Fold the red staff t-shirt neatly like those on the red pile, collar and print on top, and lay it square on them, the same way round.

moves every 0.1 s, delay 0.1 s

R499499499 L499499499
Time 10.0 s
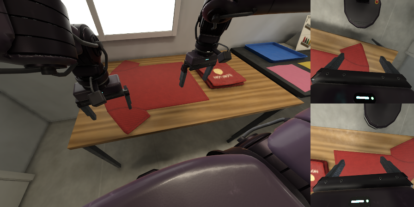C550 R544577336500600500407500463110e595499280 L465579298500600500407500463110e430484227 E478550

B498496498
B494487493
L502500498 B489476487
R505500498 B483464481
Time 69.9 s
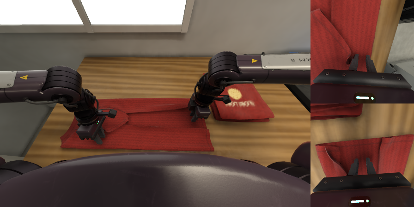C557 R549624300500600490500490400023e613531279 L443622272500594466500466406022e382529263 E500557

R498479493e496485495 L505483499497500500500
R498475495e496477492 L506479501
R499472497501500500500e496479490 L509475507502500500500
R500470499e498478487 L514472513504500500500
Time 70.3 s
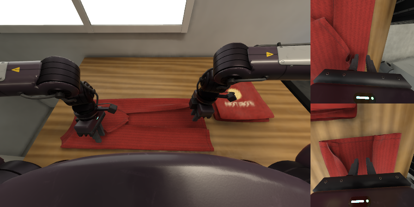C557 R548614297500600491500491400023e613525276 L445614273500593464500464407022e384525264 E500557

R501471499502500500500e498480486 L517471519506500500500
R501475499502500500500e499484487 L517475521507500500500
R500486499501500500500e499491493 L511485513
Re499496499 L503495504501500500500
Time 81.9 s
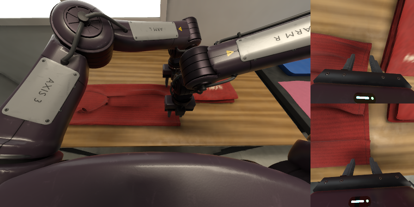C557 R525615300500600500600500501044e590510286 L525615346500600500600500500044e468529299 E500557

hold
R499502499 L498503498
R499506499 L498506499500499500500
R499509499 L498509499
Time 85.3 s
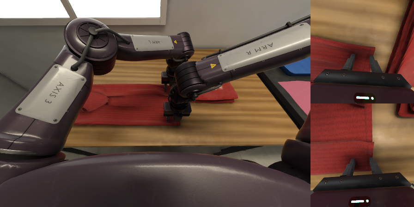C557 R525626299500600500600500501044e586516292 L524626347501600500600499501044e467536302 E500557

R499501499500500500490 L499503499500500500490
R499502499500500500490 L499503499500500500490
R499502499500500500490 L499503498500500500490
R499501499500500500490 L499503498500500500490
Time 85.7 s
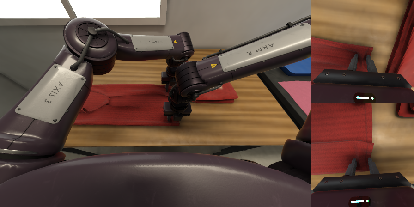C557 R525626299500600500600500501035e587516292 L524626347501600500600499502025e467536302 E500557

L499502498500500500490
R499502500500500500490 L499502498500500500492
R499502500500500500490 L499503498500500500494
R499502499500500500490
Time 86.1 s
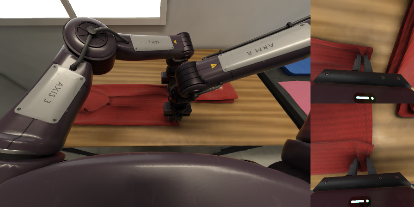C557 R525626299500600500600500501025e587516292 L524626347501600501600499502008e467536302 E500557

hold
R500502499500500500492
R500502499500500500492
R499502499500500500492
hold
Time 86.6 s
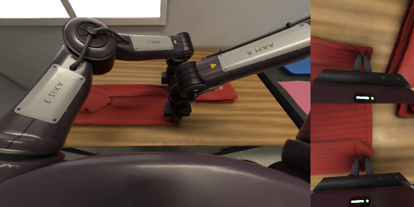C557 R525626299500600500600500501016e587516292 L524626347501600501600499502005e467536302 E500557

R500502499500500500495
R500502499
hold
L499504498
R500503499
R500503499500500500490 L499503498
R500502499
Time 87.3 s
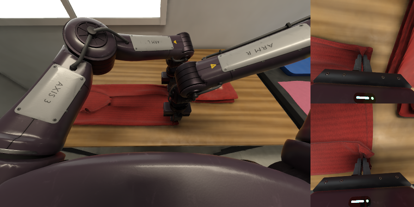C557 R525626300500600500600500501004e587516292 L524626347501600501600499502005e467536302 E500557

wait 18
R500503499
hold
R500502499
hold
hold
hold
hold
hold
hold
hold
hold
hold
hold
R500503499
hold
R500502499
hold
hold
hold
hold
R499497499 L498498498499501501500
R498492499 L497492498
R497486499 L496486499
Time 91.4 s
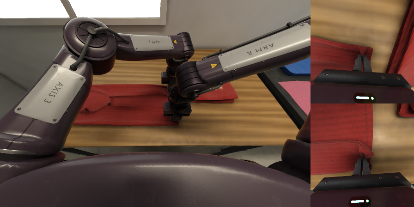C557 R525626299500600500600500501004e587516291 L524626347500600500600500501005e468535302 E500557

R496481499 L495481499
R495479499 L494479498500501500500
R494480499 L494479498e499486496
R493481499 L494480499499500500500e500485495
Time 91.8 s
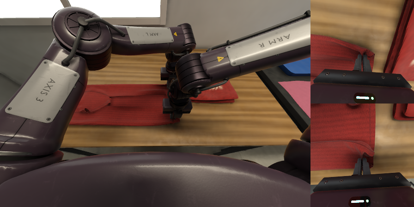C557 R523618299500600500600500501004e588512288 L522618347500600500600500500004e466531301 E500557

R493480499 L492480499e498486496
R491479499 L491479499
R490479499 L490479499
R491480499 L490480498e496487495
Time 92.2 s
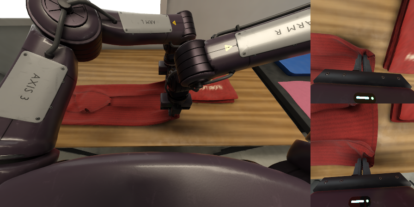C557 R520609299500600500600500501004e587508286 L519610347500600499600500501004e463524299 E500557

R491481499 L490481499e496484493
R491484499 L492484498
R492487499 L493486498
R495493499 L495492499
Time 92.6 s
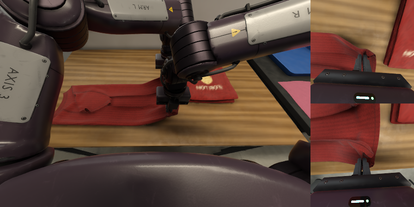C557 R517601299500600500600500501004e585505284 L516601346500600499600500500004e461517297 E500557

R498497499
hold
hold
hold
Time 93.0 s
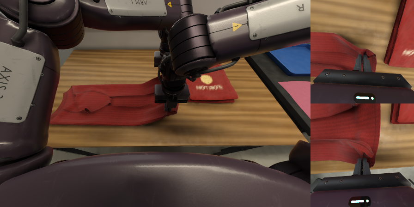C557 R516599299500600500600500501004e585504283 L515599346500600499600500500004e460516296 E500557

hold
hold
R499500499
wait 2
R499499499
R499495499e497494499 L499495499e502497500
R499488499e497486499 L499488499e502489500
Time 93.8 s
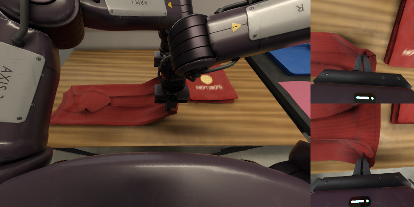C557 R515599299500600500600500501004e585504283 L515600346500600499600500500004e460516296 E500557

R499481499e498481501 L499480498e502483500
R499475499e499479500 L499475498e502480500
R499473499e500479499 L499473499e503479499
R500477499e500481500 L499477499e503481500
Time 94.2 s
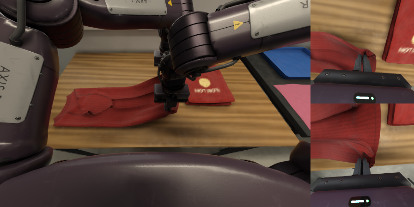C557 R515598299500600500600500501004e585504283 L515598346500600499600500500004e460517296 E500557

R500480499e499481501 L499480499e502482500
R500481499e498481502 L499480499e502482501
R499480499e498480502 L499479499e502481501
R499481498e498481503 L499481499e502482501
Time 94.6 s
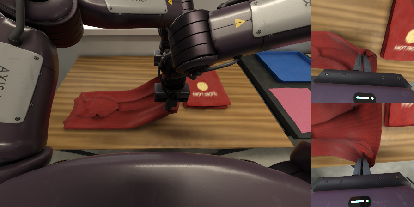C557 R515598299500600500600500501004e585504282 L515598346500600499600500500004e460517295 E500557

R499485498e498483504 L499486498e501485502
L499493498
hold
hold
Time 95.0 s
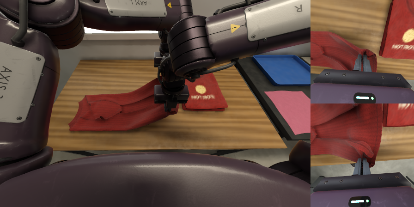C557 R515600299500600500600500501004e584504283 L515600346500600499600500501004e460516296 E500557

hold
hold
hold
hold
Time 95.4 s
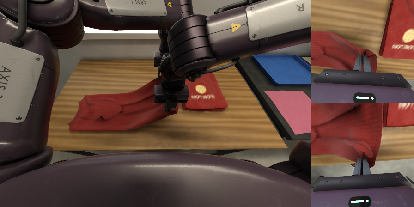C557 R515600299500600500600500501004e584504283 L515599346500600499600500500004e460516296 E500557

hold
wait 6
B500505500
B500514500
B500525500
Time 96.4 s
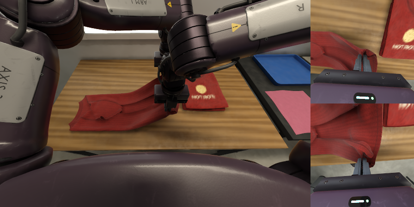C557 R515600299499600500600501501004e584504283 L514599346499600499600501500004e459516296 E500557

B500536500
B500545501
R497499499 B499552501
B499557500
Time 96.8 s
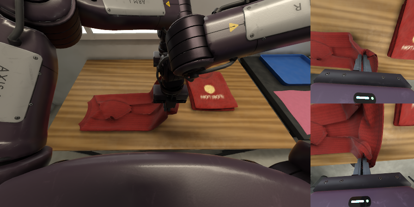C557 R514599299500600500600500501004e586503283 L514599346500600499600500501004e461516296 E500557

B500561500
B500563500
B500563500
B500561501
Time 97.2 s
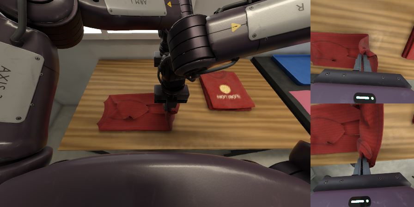C557 R515599299500600500600500501004e588504283 L515599346499600499600501500004e463516296 E500557

B499558501
B499552500
L501499498 B500545500
B500536501
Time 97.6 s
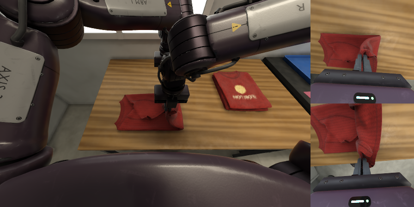C557 R516599299500600500600500501004e588504283 L515599346500600499600500500004e463516296 E500557

B500526500
B500516500
hold
hold
